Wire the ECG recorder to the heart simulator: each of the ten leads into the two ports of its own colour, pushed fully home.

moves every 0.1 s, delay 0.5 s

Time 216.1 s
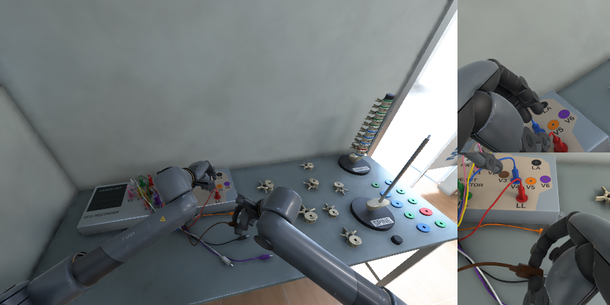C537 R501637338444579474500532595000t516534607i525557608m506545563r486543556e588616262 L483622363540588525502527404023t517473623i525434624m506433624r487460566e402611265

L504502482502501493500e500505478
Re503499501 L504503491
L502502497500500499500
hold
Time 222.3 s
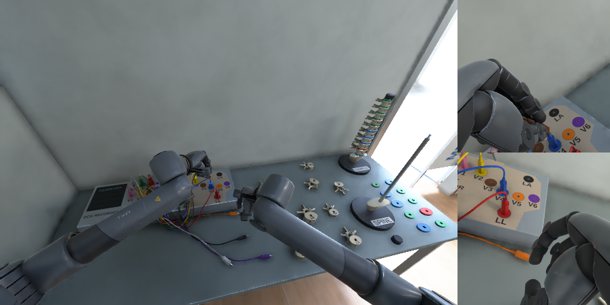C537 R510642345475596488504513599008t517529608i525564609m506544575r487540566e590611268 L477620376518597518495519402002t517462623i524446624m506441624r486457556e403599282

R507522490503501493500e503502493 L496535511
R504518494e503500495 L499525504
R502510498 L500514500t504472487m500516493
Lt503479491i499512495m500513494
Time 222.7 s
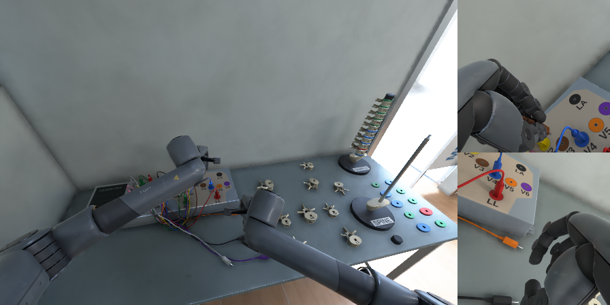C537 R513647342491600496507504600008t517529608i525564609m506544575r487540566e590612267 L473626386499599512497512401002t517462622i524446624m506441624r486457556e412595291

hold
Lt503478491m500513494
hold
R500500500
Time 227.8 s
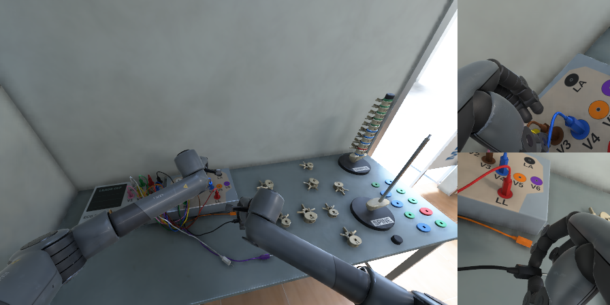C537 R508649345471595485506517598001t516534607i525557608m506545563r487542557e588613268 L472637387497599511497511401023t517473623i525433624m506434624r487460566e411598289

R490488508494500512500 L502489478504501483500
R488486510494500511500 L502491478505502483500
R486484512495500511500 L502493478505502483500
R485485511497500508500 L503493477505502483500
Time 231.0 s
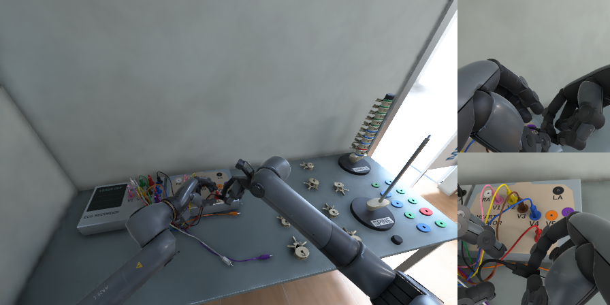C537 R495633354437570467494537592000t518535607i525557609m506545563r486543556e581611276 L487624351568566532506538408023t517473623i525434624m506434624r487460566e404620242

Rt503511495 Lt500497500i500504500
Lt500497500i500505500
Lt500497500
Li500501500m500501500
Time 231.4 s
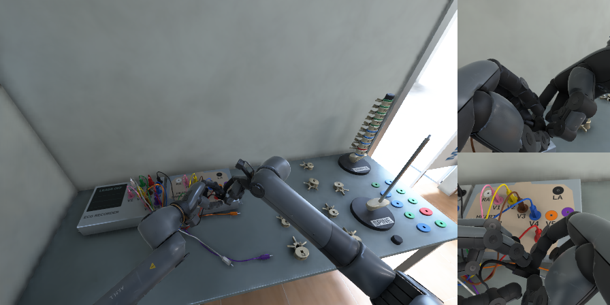C537 R495633353437570467494538592000t517535607i525557609m506545563r486543556e581611276 L491628352569566531506538408016t517470623i525437624m506437625r487460566e408622243

Lt500494499i500503499m500505499
Rt502509496i499491495 Lt502484494i499508497m500510496r500500497
R499499499t501504498i500496498 L499499500t503473488i499514494m500516493
R498499499t500499500i500501500 L499498499t504470485i499515493m500517492r500500497
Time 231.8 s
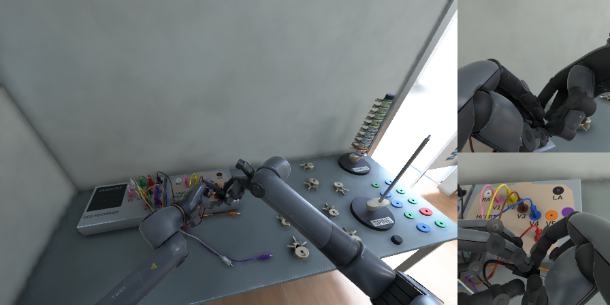C537 R495633354437570467494537592000t518535607i525557609m506545563r486543556e581611276 L491628352569566531506538408010t517465623i524443625m506435625r487460566e408622243

L498498499t504473486r500500497
Rt500497500i500501499 L499498500t504473486r500500497
R501499500t500497500i500502499 Li499511495r500500497
R502499501t500495501i501505500m500500501r500500501 Lm500517492r500500497
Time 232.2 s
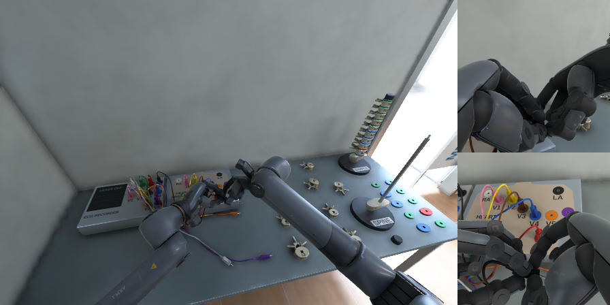C537 R494632353437570467494537592000t518535607i525558610m506545563r486543556e581611276 L491628352569566531506538408000t517460622i524448623m506438624r487460564e408622243

R506498503t500494501i501507500m500499505r500499505
R510496504t500497501i501505500m500500506 Lt504473486m500518492r500499498
R512495505i500502500m500500506r500499505
R512495505m500500506r500499505
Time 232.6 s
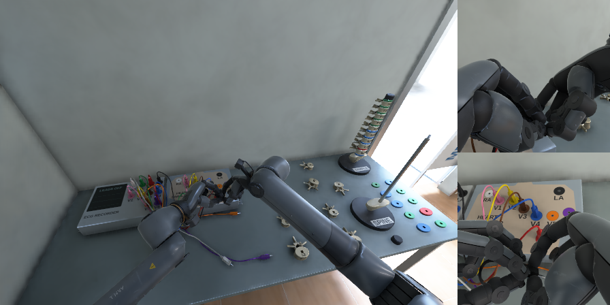C537 R494632353437570467494538592004t518532607i525560609m506545563r486543556e581611276 L490627352569566531506538408000t517459621i524449622m506438624r487460560e407621243

R508497504i500499500m500499505r500499505 Li499512495r500499499
Rr500499504
Rm500500502
hold
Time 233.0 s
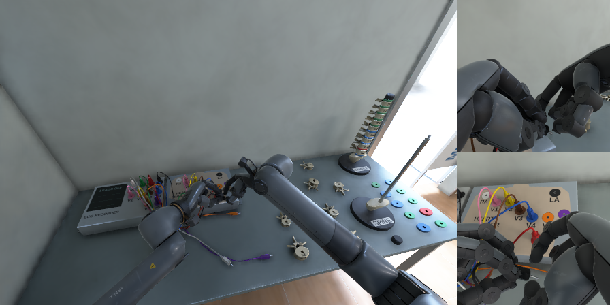C537 R498631355437570467494537592011t517528608i526566609m506545570r487542562e582610276 L490627352569566531506538408000t517459622i524449622m506438624r487459558e407621243

R500499500
R500497499500497499500
R498495498501494498500
R497494498502490496500
R497494499503486494500
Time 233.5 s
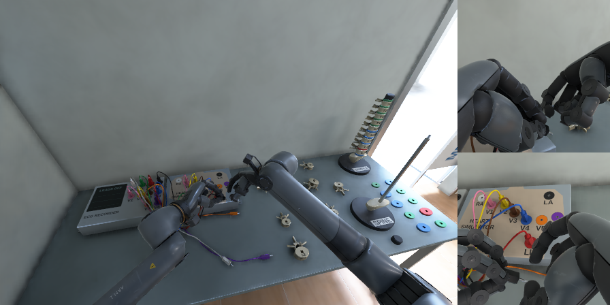C537 R500630356437570467494537592010t517528608i526565609m506544575r487540567e583610276 L490628352569566531506538408000t517459622i524450623m506438624r487458557e407621243

R496493499503484494500
R496494499503484494500
R496494498503484494500
R495493496503484494500
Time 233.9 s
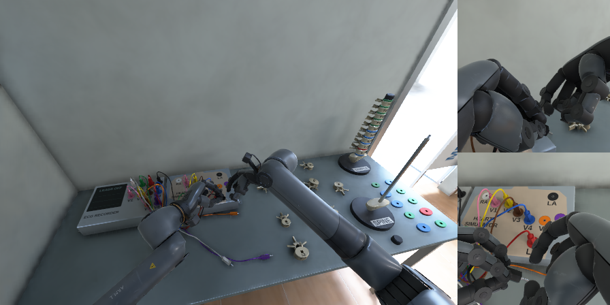C537 R499628355442573463487536592010t517528608i526565609m506544575r487540567e583608279 L490628352569566531506538408000t517459622i524450623m506438624r487458557e407621243

R493492494502489496500
R491493491501495498500
R492496491501498499500
R494499493
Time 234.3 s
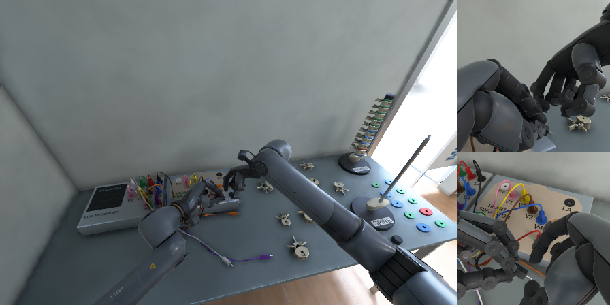C537 R498626354462580454466534588010t517528608i526565609m506544575r487540567e581602285 L490628352569566531506538408000t517459622i524450623m506438624r487458557e407621243

R495501494
Rt500504499i500496500
hold
Rt500504500i500495501
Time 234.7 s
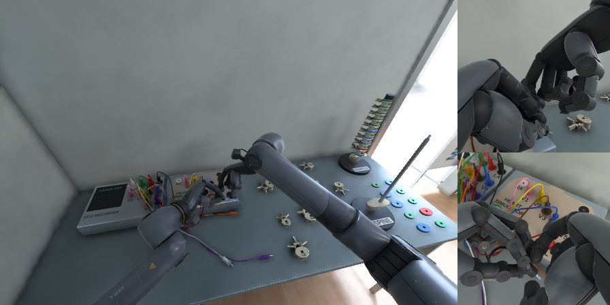C537 R496624352468582453461533586010t517528608i526565609m506544575r487540567e580600288 L490627352568566532506538408000t517459622i524451623m506438624r487458557e407621242

Ri500496500
Ri500495500
Rt500501500i500495500 Lt504471485m500518492r500499499
Rt500502500
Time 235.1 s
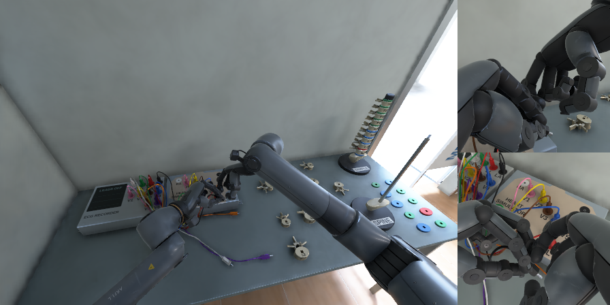C537 R495624351468582453461533586006t517531607i525563608m506544575r487540567e580600287 L490627351569565532506538408000t517460622i524452622m506439624r487458557e407621242

Rt500503500i500496501 L502500501500500500500
Rt500504500i500496501 Li499510495
Rt500504500i500496501
Rt500504500i500496501
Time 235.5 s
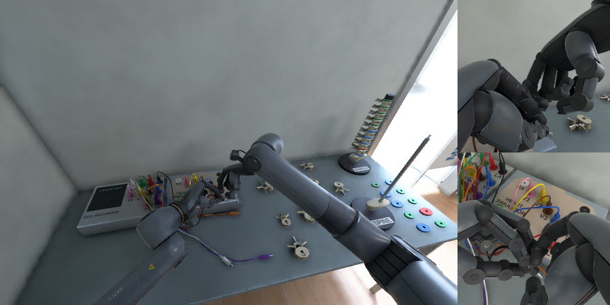C537 R495624351468582453461533586002t518533608i525559608m506544575r487540567e580600287 L490627351569565532506538408000t517460622i524452622m506439624r486457557e407621242

Rt500504500
Rt500504499
Rt500502498i500498499
Rt500502498i500497499m500500498r500500498
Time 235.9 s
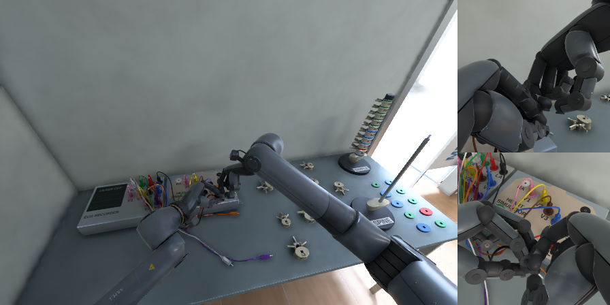C537 R495624351468582453461533586000t518537608i524553608m506544575r487540567e580600287 L490628351569565532506539408000t517460622i524452622m506439625r486457556e407622242

Rm500500497r500500497
Rm500500497r500500497
Rm500500497r500500497
Rm500500497
hold
Rr500501499 Lt502481492i500506497m500512495
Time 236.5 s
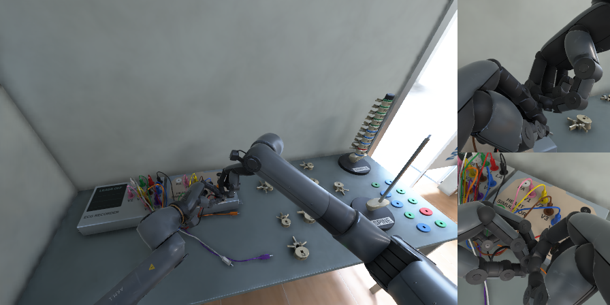C537 R495624351468582453461533586000t517539607i524551608m506544574r487541566e580600287 L490628351569565532506539408000t517460622i524452622m506439625r486457556e407622242

Lt500497499i500501499m500502499
Lt500501500i500499500m500499500
Li500498501m500498500
Lt501500500i500496501m500498500
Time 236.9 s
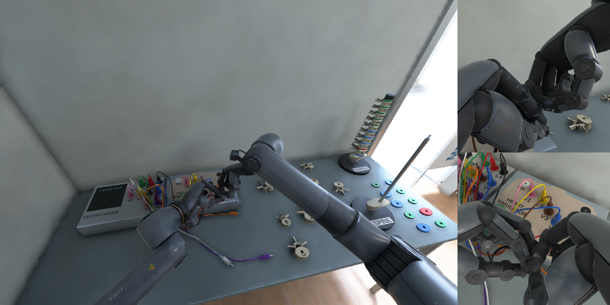C537 R495624351468582453461533586000t517539607i524550608m506544570r487541562e580600287 L490628351569565532506539408000t517460622i524452622m506439625r486457556e407622242

Lt501501500i500495501m500498500
Lt501506500i501484502m500494500r500501503
Lt501507500i502479502r500502506
L502499501t500506500i502475503m500498499r500503506
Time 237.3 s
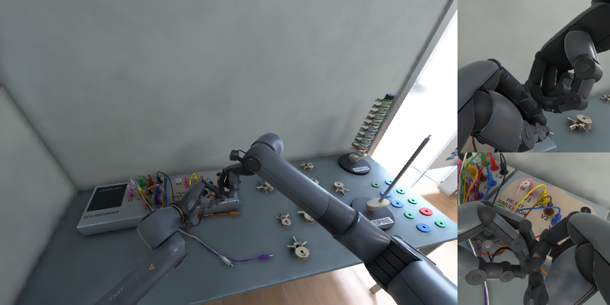C537 R495624351468582453461533586000t517539607i524550608m506544569r487541561e580600287 L490628351569565532506539408002t516463623i524452622m506437625r486457556e407622242

Lt500504501i502474504m500502500r500502506
R496503495 Li502474505r500501505
Li502475504
Li502482502
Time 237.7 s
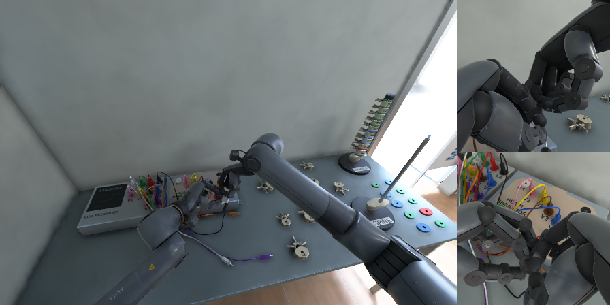C537 R495623351468582454461533586000t517539607i524551609m506544569r487541561e580600288 L490628351569565532506538408011t517468623i524449620m506432625r487458559e407622242

L504496500
Ri500500499 L503495500i501488501
L501493498i501491501
L499492497i501493501
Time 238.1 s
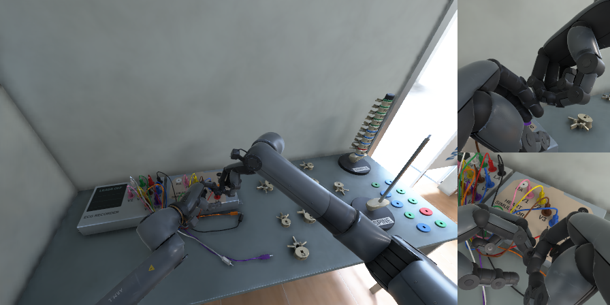C537 R496623351467582454461533586000t517539607i524549608m506544569r487541561e580600287 L489628351568565532507538408023t517472624i525432624m506433625r487460565e407622241

Rt501502499 L498490496i500495501
R498506498498500500500 L496487496500501500500i500497501
R499510500498503501500 L493484496499500500500i500499501
R500513501497507503500t500502499 L492481497499500500500i500501500
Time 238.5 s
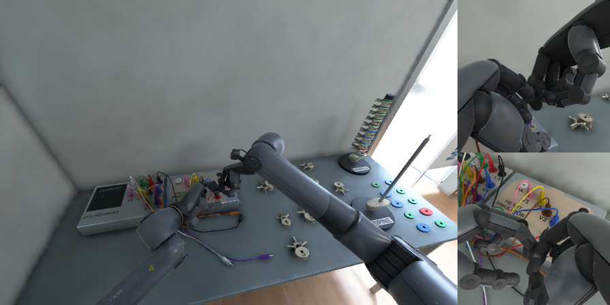C537 R495623351467582454461532586000t517539607i524550607m506544569r487541561e580600287 L489628351568566532507538408026t517472624i526426625m506434625r487460566e407621241

R500513501497511504500 L492480497499500500500i500503500
R501509503497513505500 L491486499498499501500i499506499
R501508502497514506500 L493490500i499507499
R501508502498514507500e505511486 L495493501
